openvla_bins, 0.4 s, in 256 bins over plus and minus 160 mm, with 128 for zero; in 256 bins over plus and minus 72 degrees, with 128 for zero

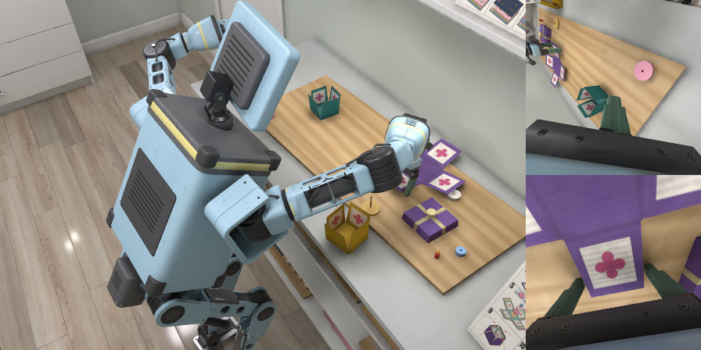R 416 24 1698, -10 79 60, 58 54 -61, 103. L 23 -364 1944, 51 84 18, -46 8 89, 0. Base. Camera 1267, -8 -71 -70

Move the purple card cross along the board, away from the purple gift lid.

128 128 128 128 128 128 230 128 128 128 128 128 128 0 128 128 128
